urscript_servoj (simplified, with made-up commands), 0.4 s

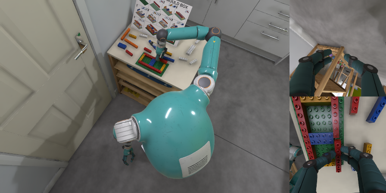R joints 118 76 -80 113 96 -87 122, 493 -213 814, 2 -5 -100, 53 -85 5, 10, tips 0 -13 145, 12 14 146, -12 14 146. L joints 48 16 -123 29 -78 50 -41, 7 320 234, -68 31 -66, 1 -90 -43, 30, tips 0 24 146, 12 -23 147, -12 -23 147. Torso joints 317. Base. Camera -109 263 1828, 35 -21 -91, -48 -88 2
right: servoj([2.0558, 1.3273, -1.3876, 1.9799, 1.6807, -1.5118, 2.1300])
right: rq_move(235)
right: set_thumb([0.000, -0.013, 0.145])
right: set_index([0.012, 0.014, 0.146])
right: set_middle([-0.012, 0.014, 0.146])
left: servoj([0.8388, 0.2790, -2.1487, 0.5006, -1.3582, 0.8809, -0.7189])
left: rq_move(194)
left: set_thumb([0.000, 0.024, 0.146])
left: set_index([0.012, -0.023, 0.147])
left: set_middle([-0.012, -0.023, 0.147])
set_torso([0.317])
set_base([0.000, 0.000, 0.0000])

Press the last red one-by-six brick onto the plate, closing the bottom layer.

right: servoj([2.0285, 1.3117, -1.3971, 1.9842, 1.6479, -1.4854, 2.1400])
right: rq_move(255)
right: set_thumb([0.000, 0.008, 0.134])
right: set_index([0.012, -0.001, 0.139])
right: set_middle([-0.012, -0.004, 0.139])
left: servoj([0.8390, 0.2796, -2.1489, 0.5016, -1.3584, 0.8805, -0.7184])
left: set_thumb([0.000, 0.024, 0.145])
left: set_index([0.012, -0.023, 0.146])
left: set_middle([-0.012, -0.023, 0.146])
